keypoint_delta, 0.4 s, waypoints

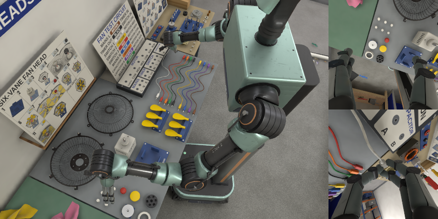R 112 1183 1193, 16 81 56, -53 -41 74, 0, tips 0 -8 144, 12 13 147, -12 -2 142. L -161 991 249, 0 100 0, 5 0 100, 126, tips 0 75 145, 12 -74 147, -12 -74 147. Base. Camera 2070, 4 86 51, 100 -5 0

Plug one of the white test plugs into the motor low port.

R458456512419530433440534442t500526484i500469482m500486492 L500500500500500499500500499 B500500500
